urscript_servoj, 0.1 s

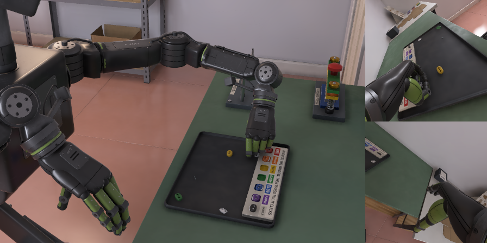R joints 114 72 -75 128 -92 94 -125, 384 -273 211, 0 0 -100, 100 0 0, 96, tips 15 -12 123, 21 106 124, 4 106 125, -13 107 122, -28 104 102. L joints 85 48 -88 60 126 -78 -73, 546 283 2, -7 -3 -100, -15 99 -2, 0, tips 18 -40 106, 19 -52 108, 6 -45 63, -10 -43 56, -22 -41 51. Torso joints 249. Base. Camera 745 -843 789, -28 81 -52, 94 33 0
servoj([1.9875, 1.2612, -1.3097, 2.2300, -1.6046, 1.6454, -2.1861]) # right
rq_move(0) # right
set_thumb([0.015, -0.012, 0.123]) # right
set_index([0.021, 0.106, 0.124]) # right
set_middle([0.004, 0.106, 0.125]) # right
set_ring([-0.013, 0.107, 0.122]) # right
set_little([-0.028, 0.104, 0.102]) # right
servoj([1.4877, 0.8303, -1.5356, 1.0519, 2.1954, -1.3618, -1.2688]) # left
rq_move(255) # left
set_thumb([0.018, -0.040, 0.106]) # left
set_index([0.019, -0.052, 0.108]) # left
set_middle([0.006, -0.045, 0.063]) # left
set_ring([-0.010, -0.043, 0.056]) # left
set_little([-0.022, -0.041, 0.051]) # left
set_torso([0.249])
set_base([0.000, 0.000, 0.0000])

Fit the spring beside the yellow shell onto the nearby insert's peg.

rq_move(251) # left
set_thumb([0.018, -0.033, 0.106]) # left
set_index([0.018, -0.061, 0.108]) # left
set_middle([0.006, -0.044, 0.064]) # left
set_ring([-0.010, -0.042, 0.057]) # left
